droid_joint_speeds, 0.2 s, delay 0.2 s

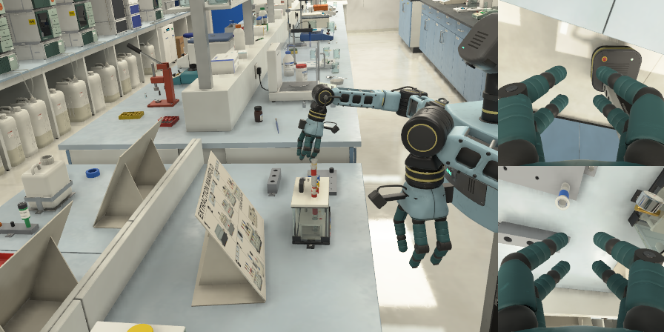R joints 114 107 -104 104 -93 83 87, 391 -541 162, 30 2 -95, -1 100 2, 25, tips 18 -21 131, 19 21 131, -19 21 131, -19 -21 131. L joints 137 73 -108 111 -67 111 -50, 382 331 318, 0 0 -100, 0 -100 0, 30, tips 19 23 131, 19 -23 131, -19 -23 131, -19 23 131. Torso joints 640. Base. Camera 720 1002 798, -7 -92 -39, -99 11 -7

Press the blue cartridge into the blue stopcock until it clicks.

[-0.15, -0.01, -0.19, -0.06, 0.01, -0.35, -0.01, 0.77, 0.000, 0.000, 0.000, 0.000, 0.000, 0.000, 0.000, 0.000, 0.000, 0.000, 0.000, 0.000, 0.00, 0.00, 0.00, 0.00, 0.00, 0.00, 0.00, 0.73, 0.000, 0.000, 0.000, 0.000, 0.000, 0.000, 0.000, 0.000, 0.000, 0.000, 0.000, 0.000, 0.000, 0.000, 0.000, 0.00]
